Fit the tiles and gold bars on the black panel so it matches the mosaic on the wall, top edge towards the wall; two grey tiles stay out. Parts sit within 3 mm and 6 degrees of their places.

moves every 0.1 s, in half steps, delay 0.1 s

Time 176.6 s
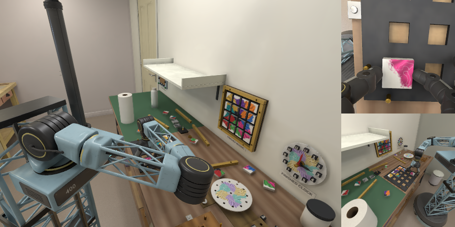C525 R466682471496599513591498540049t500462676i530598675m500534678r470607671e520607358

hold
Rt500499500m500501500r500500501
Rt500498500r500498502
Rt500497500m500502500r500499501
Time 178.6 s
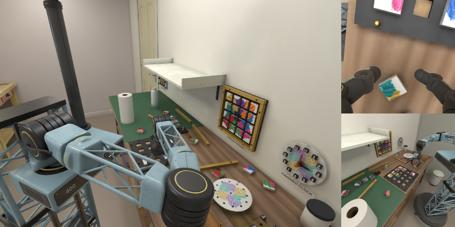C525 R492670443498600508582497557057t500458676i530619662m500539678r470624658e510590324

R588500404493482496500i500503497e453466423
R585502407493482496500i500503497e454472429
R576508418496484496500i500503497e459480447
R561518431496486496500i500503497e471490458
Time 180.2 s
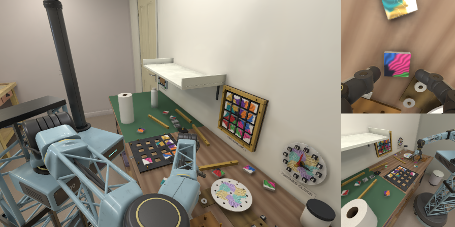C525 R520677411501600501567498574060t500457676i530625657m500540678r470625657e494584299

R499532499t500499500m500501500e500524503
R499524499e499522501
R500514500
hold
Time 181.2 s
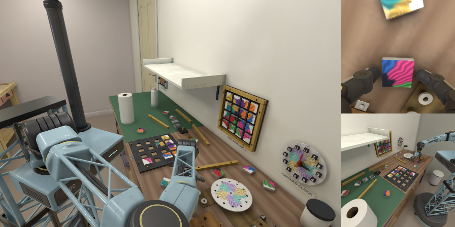C525 R520685411501600502567498574061t500457676i530625657m500541678r470625657e494589300

Rt500505500m500495500
Rt500505500m500495500
Rt500505500m500495500
Rt500502499i500499501m500497499
Rt500504499i500495505m500492498r500495504
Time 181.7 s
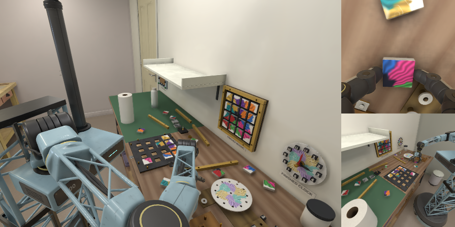C525 R520685411501600502567498574050t500462676i530625657m500536679r470625657e494589300

R499498499i500493506m500491498r500493506
R499484499t500506499i500493506m500491498r500493506
R499466501500498500500i500492506r500492506
R496454510500490500500i500492506r500492506e506472505
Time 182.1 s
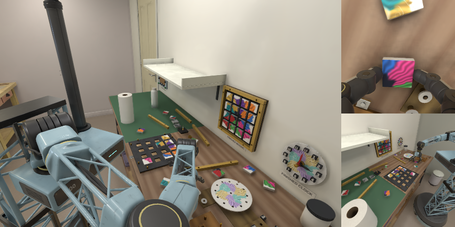C525 R520682411501600502567498574049t500462676i530618663m500535678r470618663e494588300

R488448522500478500500i500492506r500492506e512470513
R475454542497460500500i500492505r500492505e529470534
R467462561497444500500i500492505r500492505
R456478582497426500500e554482575
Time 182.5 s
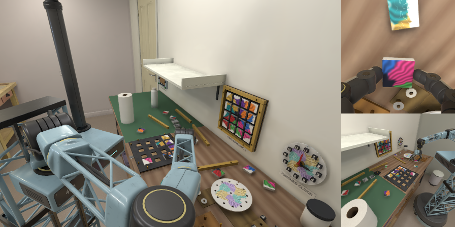C525 R516672417501600501550499587049t500462676i530608670m500535678r470608670e497582303

R450490595499412499500i500494503r500494503e559492590
R445496601500406500500
R443498602499406501500i500496502r500496502e557496607
R445500601499408501500i500496502r500496502e552504610
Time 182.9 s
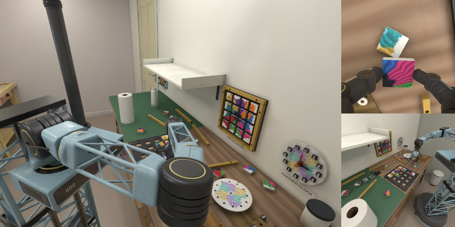C525 R506670437501600500488500599049t500462676i530601673m500535678r470601673e509578321

R446500599500408500500e546502614
R445498598500406500500e540494614
R443500599500406500500e535498617
R445502601501408501500e527504620
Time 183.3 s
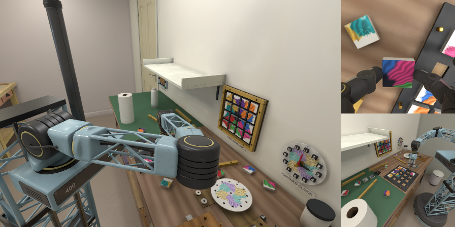C525 R494671458500600499427501569049t500462676i530598675m500535678r470598675e519577346

R445498601500408503500e521498623
R443504599500406503500e515506621
R447510598501408501500e508506620
R452524586501420501500e503520607
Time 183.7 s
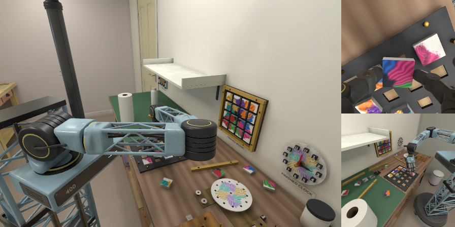C525 R483671480499600498400499507049t500462676i530598675m500535678r470598675e524578372

R460530572501434501500e498522589
R472532550503452500500e498520562
R483526531503470500500e496514537
R491514513503486500500e500510518
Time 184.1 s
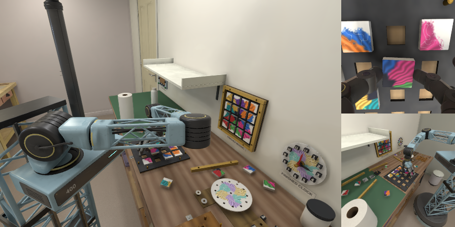C525 R475677494499600498407499463049t500462676i530598675m500535678r470598675e524581392

Re499504504
R499500499500500500500
R501500499500500500500
hold
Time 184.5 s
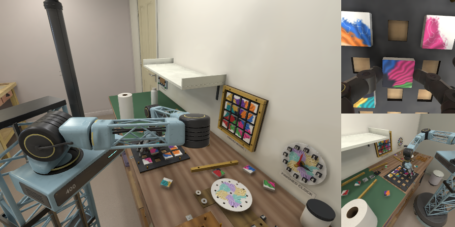C525 R474679495499600498409499460049t500462676i530598675m500535678r470598675e524582395

hold
R500500500
R501502501
R503504500
R503506500
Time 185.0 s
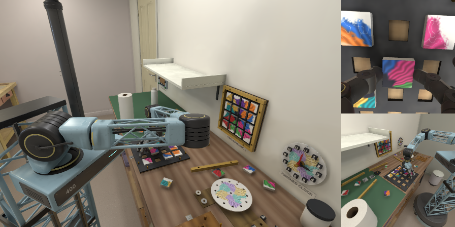C525 R475679495499600498409499460049t500462676i530598675m500535678r470598675e524582395

R500508500
R500510500
R500510500
R500508500e499514501
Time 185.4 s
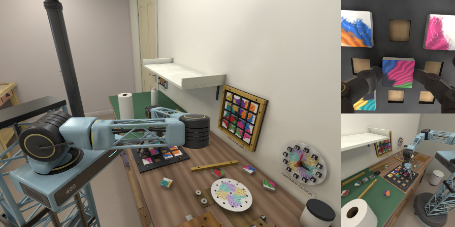C525 R475681495499600498409499460049t500462676i530598675m500535678r470598675e524583395

R500506500e500508500
Re500500500
hold
hold
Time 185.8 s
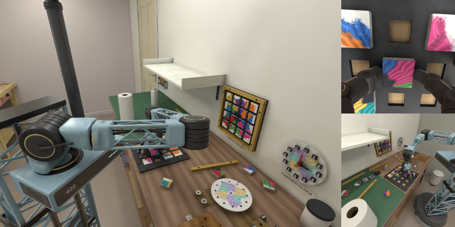C525 R475682495500600498409499460049t500463676i530598675m500535678r470598675e524584395

R499500499499500501500t500504499m500494499
Rt500501500m500498500
R500498500t500499500m500501500
hold
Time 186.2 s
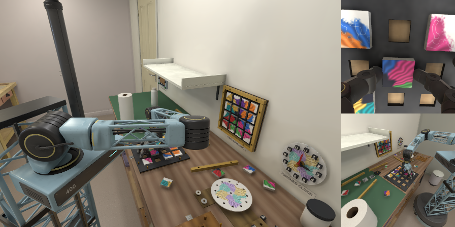C525 R475682495499600498409498460050t500462676i530598675m500535678r470598675e524584395

Rt500499500m500501500
Rt500499500m500501500
Rt500498500m500502500
Rt500498500
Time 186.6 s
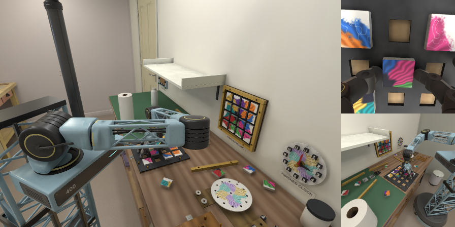C525 R475682495499600498409498460053t500461676i530598675m500537678r470598675e524584395

R500498500i500506497r500506497
R500484500i500516491r500516491
R500468500i500516490r500516490e501482496
R500454497i500515489r500516489e503478494
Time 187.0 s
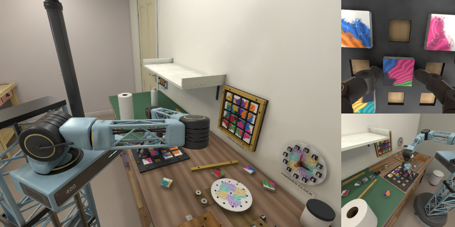C525 R475681495499600498409498460056t500460676i530604672m500538678r470604672e524583395

R500452497i500512491r500513490e500474494
R499468499i500510492r500510492e500484497
R497488500
Ri500502498
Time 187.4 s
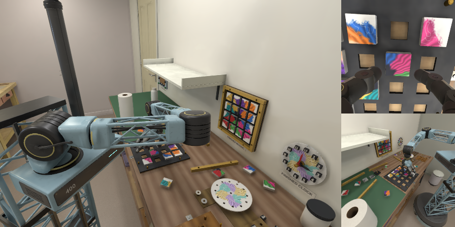C525 R475672495499600498409498460056t500459676i530622659m500538678r470622660e524579394

Ri500504496
R501500499t500498500m500502500r500501499
R514494496t500495500m500505500
R529488491501502499500t500492500m500508500
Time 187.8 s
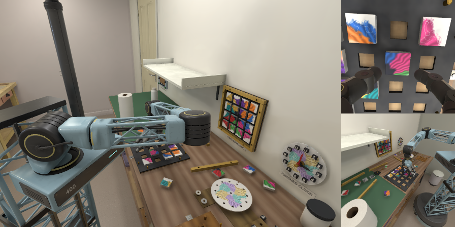C525 R475672495499600498409498460056t500459676i530621660m500539678r470624658e524579394

R554490484501506499500t500489500m500511500e503490460
R578496479503510500500t500489500m500511500e504500442
R603500474503514500500e503500430
R619500469504514498500e500502428
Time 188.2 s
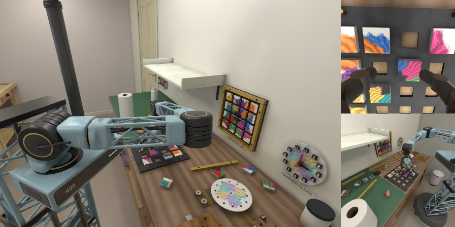C525 R486670492499600499407499463076t500450676i530621660m500549678r470625657e524577386

R626498467504514498500e499500426
R627500466504516498500e497504438
R628500467504516498500e496502448
R627500466504516498500e496504451
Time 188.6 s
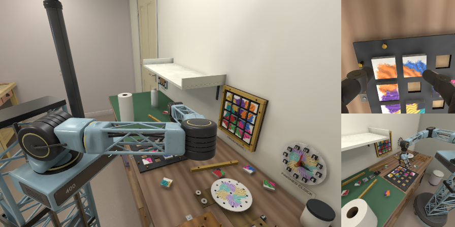C525 R512670486499600502404500474084t500445676i530621660m500553678r470625657e524578372

R627498466504514498500e495504458
R627500466504514498500e495504466
R627502469504516498500
R629496470504516496500e498510482
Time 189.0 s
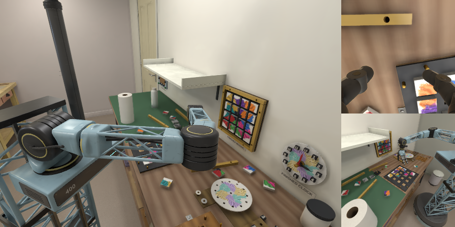C525 R539671478499600505401500484084t500445676i530621660m500553678r470625657e523579363

R626500467504516496500e499516486
R626502465504516498500e500516497
R627502466504516498500e502516507
R626502467504516498500e502516513
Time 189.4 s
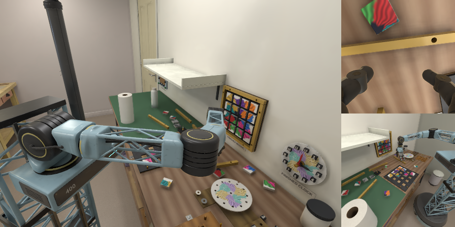C525 R566670472501600507400501496084t500445676i530621660m500553678r470625657e523582361

R627502469504514498500e503514524
R627500469504514498500e505514537
R623500470504516498500e505518545
R619504469504516498500e504518552
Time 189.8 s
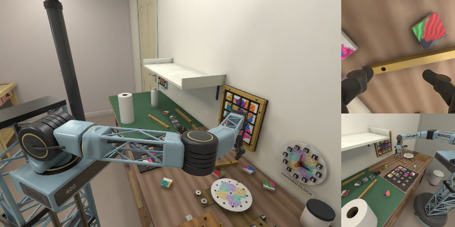C525 R593670465500599510400500506085t500445676i530621660m500553678r470625657e523585366

R608512473503514497500e502518558
R592518478503510497500e501520565
R566526486503508497500e499524555
R542526492
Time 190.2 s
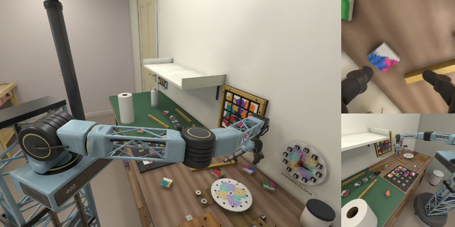C525 R616672459501599513401499516085t500445676i530621660m500553678r470625657e524590379

R520518496
hold
R499500501499502499500
R499500501
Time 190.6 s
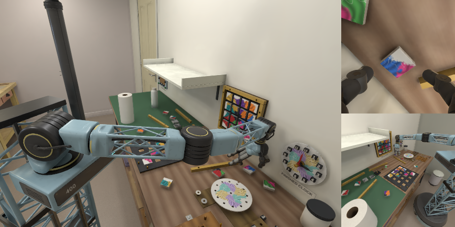C525 R622675457502599514402500518085t500445676i530621660m500553678r470625657e524592385

hold
R499502501
R499510501
R500522503
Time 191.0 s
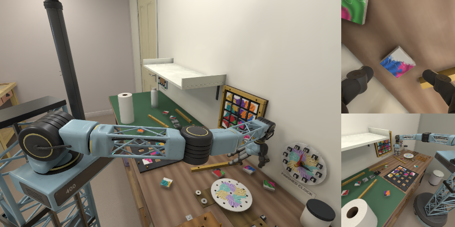C525 R622676458502599513402500519085t500445676i530621660m500553678r470625657e524592385

R500532503
R501532501
R500526500
R499518499
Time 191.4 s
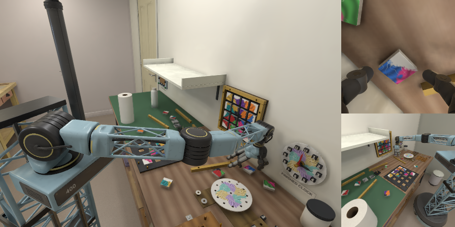C525 R622681458502599513402500519085t500445676i530621660m500553678r470625657e523595388

R499512499
hold
hold
hold
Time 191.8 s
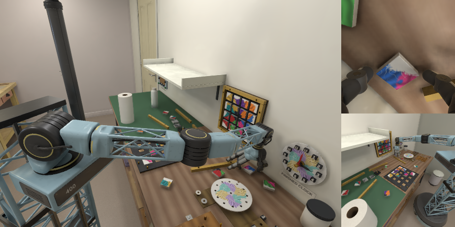C525 R622684458502599514402500519085t500445676i530621660m500553678r470625657e523596388

Rt500503500i500504497m500497500
Rt500505500m500494500
Rt500505500m500495500
Rt500505500m500495500
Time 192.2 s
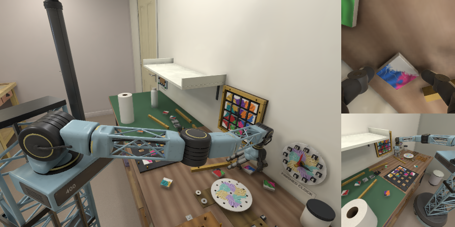C525 R622684458502599513402500519079t500448676i530624658m500550678r470625657e523596388

Rt500505500m500495500
Rt500505500m500495500
Rt500502500i500499501m500496500r500499501
Rt500504500i500494505m500492499r500494505
R500492500t500505500i500493506m500491499r500493506
R500476500t500506500i500493506m500491499r500492506
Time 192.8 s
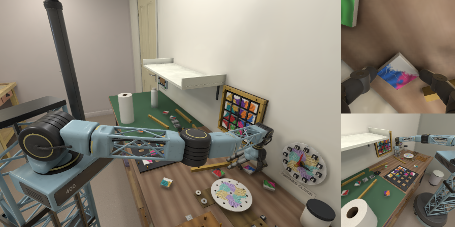C525 R622684458502599513402500519072t500451676i530622659m500546678r470622659e523596388

R494460500500498500500t500507499i500492506m500491499r500492506e502482483
R483448501500494500500i500492506r500492506e504476469
R463448505500488500500t500506499i500492506r500492505e503472449
R440454508499482499500i500492505r500492505e503470433
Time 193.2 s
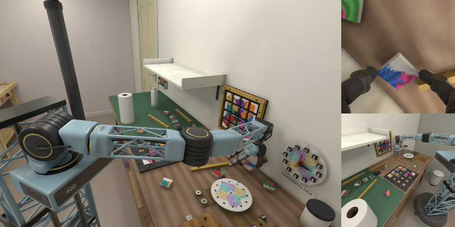C525 R620676458502599513401500516071t500452676i530613667m500546678r470612667e524593384

R416470513499476499500i500493504r500492505e499476424
R397482516499472501500r500492505e494482425
R386492516499468501500i500495503r500492505e493486432
R382496518499466501500i500494503r500494503e494490444
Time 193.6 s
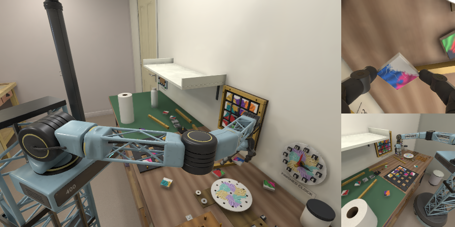C525 R601670461501599512400502498071t500452676i530605671m500546678r470603673e524587369

R378498520499464504500e492492452
R376500518499464504500e494498462
R379498518500466503500i500497501r500499500e495492469
R376502518500466503500e494496471
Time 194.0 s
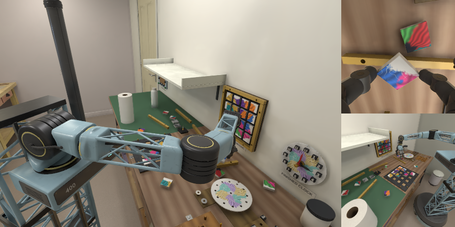C525 R576670465498599511404501473071t500452676i530599674m500546678r470598675e522585357

R376500518499464504500e496494480
R378498520499464504500e497498489
R378500520500464503500e498504493
R378498520500464503500e500498500
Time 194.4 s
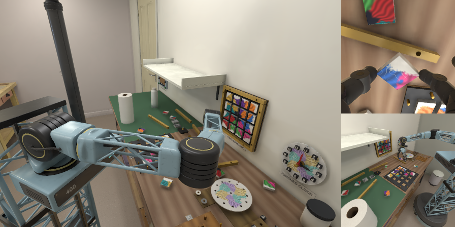C525 R550670468495599509414501450071t500452676i530597675m500546678r470597675e521584352

R376502518500466503500e500502503
R378498520500466503500e502500507
R378500520502464504500e504500514
R378504517500464506500e504506520
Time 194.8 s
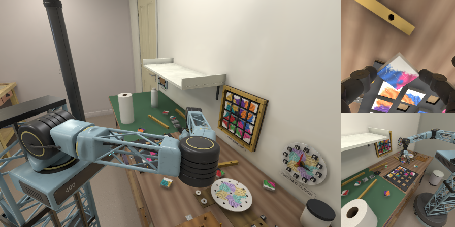C525 R524670472492599508429500429071t500452676i530597675m500546678r470597675e521583352

R382500518500466503500e506504527
R378506520500466503500e507510531
R382518518502466504500e506522538
R400524515502470504500e505524537
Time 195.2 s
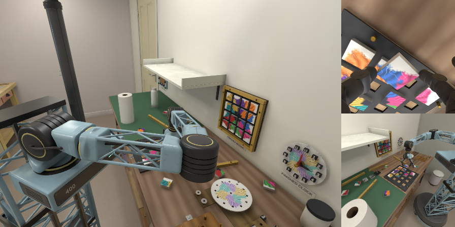C525 R498671476489599506449500414071t500452676i530597675m500546678r470597675e522584358

R420534512502478504500e503526535
R447532509501486501500e503520524
R468524503501490501500e501516514
R486510501e500508503
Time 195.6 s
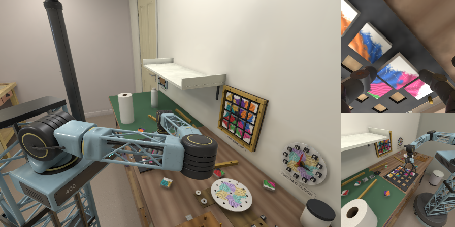C525 R483678479487599505463500407071t500452676i530597675m500546678r470597675e523588365

Re500504497
hold
hold
R500504500
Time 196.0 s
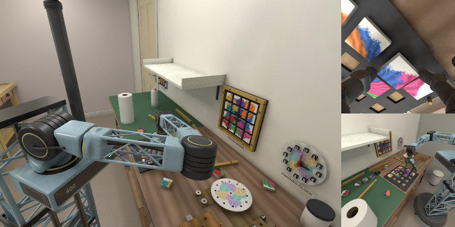C525 R482679479486599506464500407071t500452676i530597675m500546678r470597675e523590365

R500508500497502500500
R499510501
R499510501499500499500
R500510500
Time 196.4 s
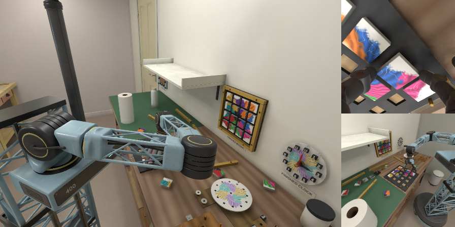C525 R482680479486599504463499407071t500452676i530597675m500546678r470597675e523590366

R500508500
R500504500
hold
hold
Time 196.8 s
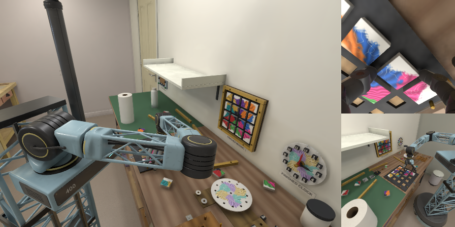C525 R482682479487599504463499407071t500452676i530597675m500546678r470598675e523590367

Rt500503500m500495500
Rt500501500m500499500
Rt500499500m500501500
Rt500499500
Rt500499500m500501500
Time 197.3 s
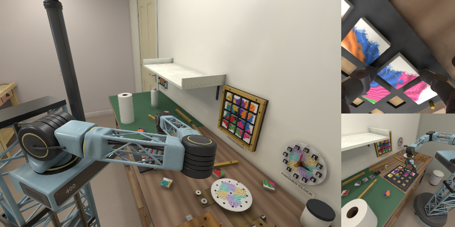C525 R482682479487599504463498407074t500451676i530597675m500548678r470598675e523590367

Rt500498500m500501500
Rt500497500m500502500
Rt500497500r500501500
R500492500t500498500r500501500
R500476500r500500499e500492497
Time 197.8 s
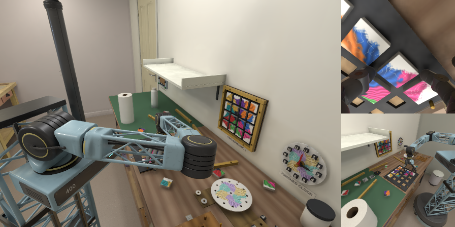C525 R482682479487599504463499407077t500449676i530597675m500549678r470598675e523590367

R505462497501502499500i500502499r500501499e500482492
R518454492500508497500i500514492r500513492e499474486
R540456485498518496500i500520488r500519489e497470476
R563468478498528496500i500519488r500516490e495474461
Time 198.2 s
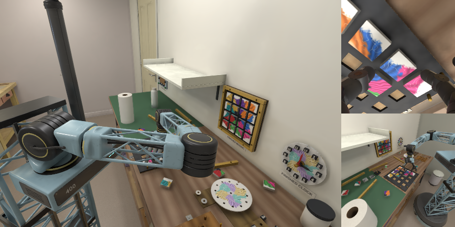C525 R484675478488599504461499408078t500448676i530600673m500550678r470601673e523586365

R586482470498540496500i500515490r500511492e492478452
R606494463498550493500i500509493r500509493e490484445
R618496461498554493500i500506495e490486443
R622498459500556492500r500505496e489492447
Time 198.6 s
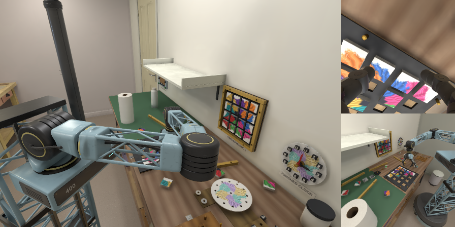C525 R501670472493600506437500422079t500448676i530621660m500550678r470619661e522582355

R622500459500556492500r500503498e489494452
R620502459502556491500e489498458
R620500459502556491500e489498461
R620500459504556493500e490500467
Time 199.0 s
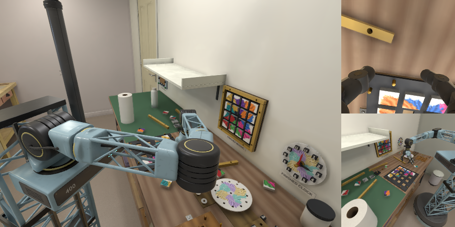C525 R527670464501600507411504454079t500448676i530624657m500550678r470625657e519581345

R620500459505554491500e491502474
R622500459505554491500e493504475
R620500459507556493500
R620500459509556492500
